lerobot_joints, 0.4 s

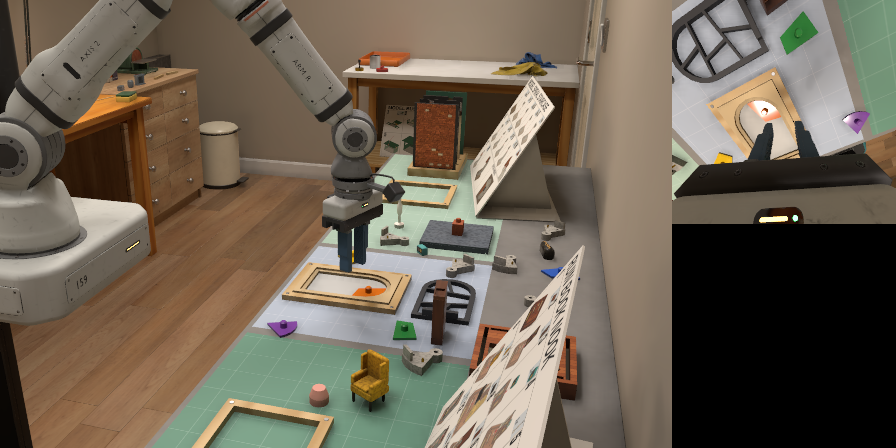R joints -18 39 104 0 37 40, 569 163 82, 0 0 -100, -38 -93 0, 30. Torso joints 499. Base. Camera 848 -931 580, -25 90 -36, 96 27 0
{"j1.pos": -17.8, "j2.pos": 38.9, "j3.pos": 104.0, "j4.pos": -0.1, "j5.pos": 37.0, "j6.pos": 40.1, "grip.pos": 28, "t1.pos": 499.4, "forward.pos": 0.0, "left.pos": 0.0, "turn_left.pos": 0.0}

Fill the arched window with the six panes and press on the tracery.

{"j1.pos": -10.2, "j2.pos": 31.3, "j3.pos": 118.2, "j4.pos": -0.2, "j5.pos": 30.6, "j6.pos": 32.7, "grip.pos": 28, "t1.pos": 499.3, "forward.pos": 0.0, "left.pos": 0.0, "turn_left.pos": 0.0}
